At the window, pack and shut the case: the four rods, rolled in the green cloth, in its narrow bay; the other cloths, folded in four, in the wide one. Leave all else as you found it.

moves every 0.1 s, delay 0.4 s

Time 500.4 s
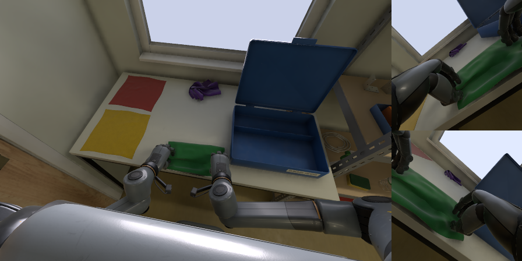C557 R521666314503594534510466593016t517533622i525565624m506566624r486565621e601602256 L474665323514594533477535409017t517468622i525435624m506435624r486436621e400604226 E510556

R499505491t499487502 L499501495t500504502i500499501m500500501
R499505492t499486502 L499502496t500505502
R499505494 L499502496r500502500
R500504495t499485502 L499503497i500501500m500501500
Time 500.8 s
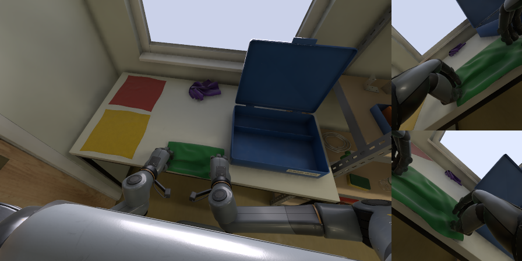C557 R521666311503594534510466593016t517532623i525565624m506566624r486565621e601603255 L474666320514594532477535409009t517463621i525439623m506437624r486440620e400603223 E510556

Lt499506502
Rt499485502
L500502500r500501500
hold
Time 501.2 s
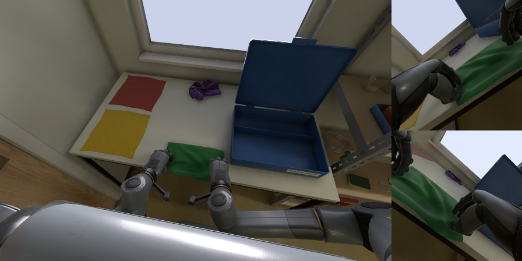C557 R520666308503594534510465593017t517531623i525565624m506566624r486565621e601604254 L473666318514594533477535409009t518462621i525438624m506437624r486441620e400603221 E510556

R501505499500500499500t499484502i500501500m500501500r500502500 Lm500501500
R501505499499500499500t499483502i500502500 L500502501499500500500t499507502i500499500m500500501r500499501
R500504500497499500500 L500501501497501501500t499509502i500497500m500498500r500495501
R500503501495499500500t498483502i500501500m500501500 L500499502495501502500t499510502i500495500m500496500r499491500
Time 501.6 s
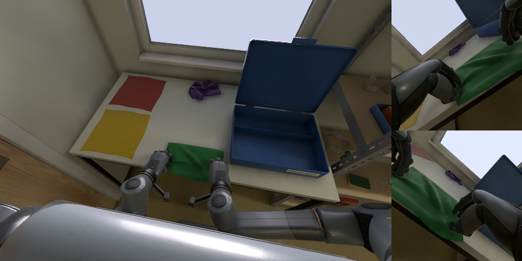C557 R520666307503594534510466593020t517529623i525565624m506566624r486565621e601604253 L473666317514594533477535409008t518462622i525439624m506438624r486443620e401602220 E510556

R500501501494498500500 L500497503494502502500t499510501i500495500m500495499r499491500
R500500501494498500500t499486501 L500497503494502502500t500510501m500497500
R500500501495498500500t499489500 L501497501495502501500t500508501
R500500501497499500500t500495500 L501498500497501501500
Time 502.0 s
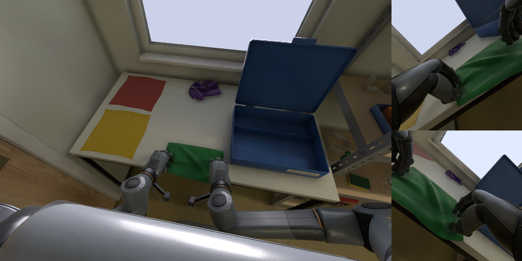C557 R520665308503594534510466594022t517528624i525567624m506566624r486567621e601603254 L473666318514594532477534409008t517463622i525438624m506438625r486443621e399602222 E510556

Rt500503499 Lt500501500
Rt501511499 L500499500t500498500
R500500500t501513499
Rt501510499 Lt500498500
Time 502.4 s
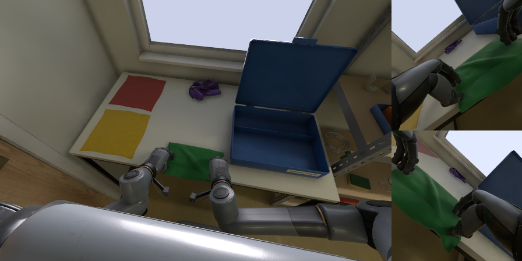C557 R520665307502597525508475597037t516514625i525567624m506567625r486567621e603602254 L474665318512597522473525407025t517474623i525433624m506433624r486433621e395600229 E510556

hold
R500500501498500500500 L501501501498500500500
R500501501497500500500 L501501501496501501500
R499501502495499501500 L501500503495501502500
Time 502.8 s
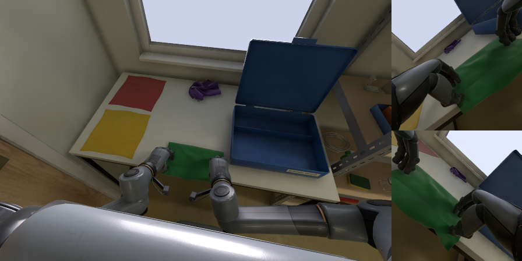C557 R520665308502597524507476597030t516521624i525567624m506567625r486567621e603602254 L474664318512597522473524407025t517475624i525433624m506433625r486433621e395600230 E510556

R499501503493499501500 L502500504493501502500
R499501504491499501500e501494508 L503501504491501503500
R498502504490498501500 L503502504490501503500
R499501504490498501500 L503501503491501503500
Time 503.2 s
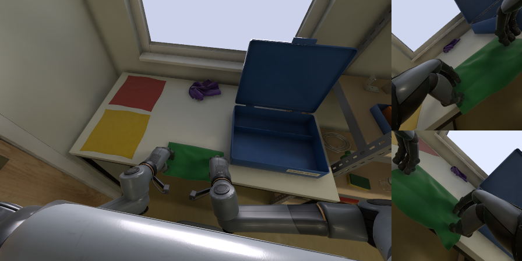C557 R519665308502598522507478597025t517526624i525567624m506567625r486567621e603601255 L474664318511598519472521406024t517474624i525433624m506433625r486433621e394600232 E510556

R499501504491499501500 L503500503492501502500
R499501503494499501500 L502500502494501502500
R499501501496499501500 L501500501496501502500
R500500500
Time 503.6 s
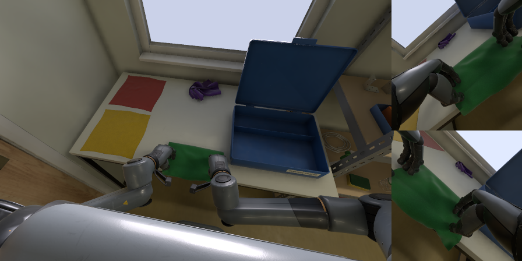C557 R519666309500600509505491599025t517526624i525567624m506567625r486567621e603599257 L475665319508599507470509405024t517474624i525433624m506433625r486433621e392599241 E510556

L500500500499500500500
hold
hold
hold
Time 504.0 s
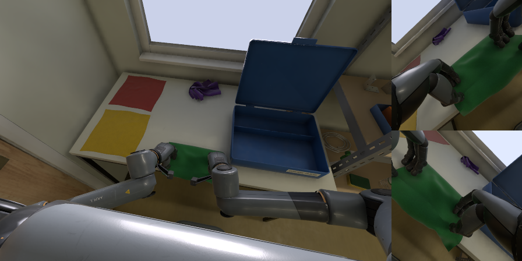C557 R518667309499600499504501600025t517526624i525567624m506567625r486567621e603598259 L476665320504600497469499405024t517474624i525433624m506433625r486433621e392599248 E510556

hold
R500501500 L500501500
R500502500 L500502500
R500502500 L500502500
